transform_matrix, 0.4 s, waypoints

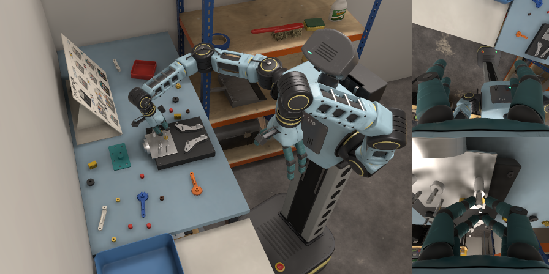R 424 -446 62, -36 6 -93, -18 -98 0, 12, tips 19 -14 131, 19 15 131, -19 11 129, -19 -10 129. L 412 167 533, 0 0 -100, 0 -100 0, 112, tips 19 66 131, 19 -66 131, -19 -66 131, -19 66 131. Base. Camera 954 600 1375, -38 -53 -76, -83 56 2
right matrix: 0.914 -0.179 -0.364 0.424 -0.167 -0.984 0.065 -0.446 -0.370 0.002 -0.929 0.062; gripper: 0.012; thumb: 0.019 -0.014 0.131; index: 0.019 0.015 0.131; middle: -0.019 0.011 0.129; ring: -0.019 -0.010 0.129
left matrix: 1.000 0.001 -0.002 0.412 0.001 -1.000 0.000 0.167 -0.002 0.000 -1.000 0.533; gripper: 0.112; thumb: 0.019 0.066 0.131; index: 0.019 -0.066 0.131; middle: -0.019 -0.066 0.131; ring: -0.019 0.066 0.131
base: 0.000 0.000 0.000

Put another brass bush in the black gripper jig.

right matrix: 0.914 -0.180 -0.363 0.424 -0.168 -0.984 0.064 -0.446 -0.368 0.002 -0.930 0.057; gripper: 0.009; thumb: 0.019 -0.012 0.131; index: 0.019 0.014 0.131
left matrix: 1.000 0.001 -0.002 0.412 0.001 -1.000 0.001 0.166 -0.002 -0.001 -1.000 0.533
